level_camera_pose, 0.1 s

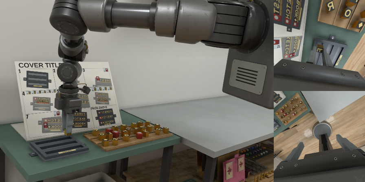R 340 -21 1030, 0 100 0, 93 0 37, 110. L -215 374 985, 0 100 -1, 65 -1 -76, 20. Camera 430, 2 21 98, 100 -10 0
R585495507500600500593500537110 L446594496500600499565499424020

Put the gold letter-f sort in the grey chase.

L447594496500600500564500423001
